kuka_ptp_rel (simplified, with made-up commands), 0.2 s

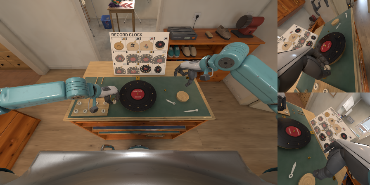R joints 49 56 -40 119 62 -73 18, 472 -233 177, 0 0 -100, 86 51 0, 47, tips 15 5 124, 15 89 124, 6 43 74. L joints 69 58 -88 128 46 -51 35, 391 141 85, 0 0 -100, -70 71 0, 15, tips 15 -29 125, 24 -58 126, 6 -59 125. Torso joints 366. Base. Head 0 55. Camera 121 0 551, 57 0 -82, 0 -100 0

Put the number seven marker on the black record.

R: PTP_REL {A1 0.07, A2 0.02, A3 0.03, A4 0.02, A5 0.07, A6 -0.06, A7 0.00}
R: GRIP(46.6)
L: PTP_REL {A1 0.68, A2 -8.59, A3 -0.85, A4 -1.05, A5 -2.92, A6 -4.51, A7 4.51}
L: GRIP(0.0)
